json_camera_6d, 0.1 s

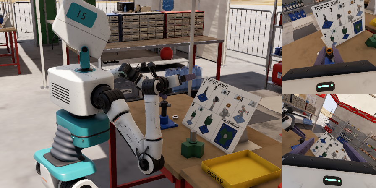R 172 -64 1491, 52 -14 84, 82 -20 -54, 128. L 128 9 1814, 83 53 18, 1 31 -95, 29. Base. Camera 743, 0 -95 -31
{"right": {"position": [0.172, -0.064, 1.491], "rotation": [-0.244, -0.970, -0.015, 0.821, -0.199, -0.535], "gripper": 0.128}, "left": {"position": [0.128, 0.009, 1.814], "rotation": [0.562, -0.790, -0.247, 0.014, 0.307, -0.952], "gripper": 0.029}, "base": [0.000, 0.000, 0.000]}

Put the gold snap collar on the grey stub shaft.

{"right": {"position": [0.172, -0.064, 1.491], "rotation": [-0.244, -0.970, -0.014, 0.821, -0.199, -0.536], "gripper": 0.128}, "left": {"position": [0.129, 0.011, 1.815], "rotation": [0.561, -0.791, -0.243, 0.021, 0.307, -0.951], "gripper": 0.000}, "base": [0.000, 0.000, 0.000]}
